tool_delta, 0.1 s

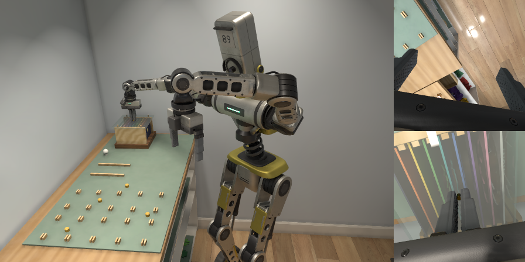R -417 699 1761, 0 100 0, -99 0 11, 6. L -49 429 821, 0 100 0, 62 0 -78, 110. Base. Camera 860, -2 41 91, 100 4 0

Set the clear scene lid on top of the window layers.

R500500500500500500528 L500500500 B500500500
